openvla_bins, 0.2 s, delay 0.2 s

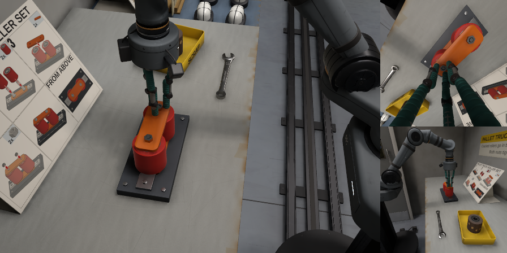R -75 -51 912, -1 69 73, -27 70 -66, 24. Base. Camera 757, 1 -68 -73

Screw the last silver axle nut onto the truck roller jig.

129 128 128 129 66 61 48 128 128 128
